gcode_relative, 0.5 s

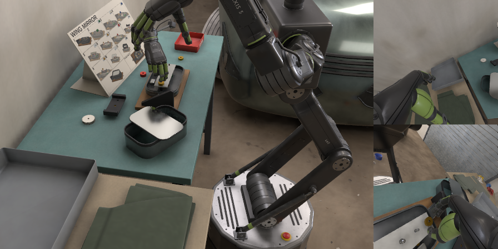R 465 -150 922, 0 0 -100, -31 95 0, 33, tips 15 23 125, 24 71 125, 6 71 125, -10 40 66, -22 39 59. L 459 382 1353, 0 0 -100, -100 0 0, 96, tips 15 12 123, 21 -106 124, 4 -106 125, -13 -107 122, -28 -104 102. Base. Camera 474 1226 1791, -7 -77 -63, -100 8 1

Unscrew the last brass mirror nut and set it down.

T1 G91 G1 X0.9 Y-0.8 Z-23.6 A-0.5 B0.3 C-0.1 S22.0
T1 M100 (thumb) 0.0 6.0 0.0
T1 M100 (index) 0.0 -3.7 0.0
T1 M100 (middle) 0.0 -5.9 0.0
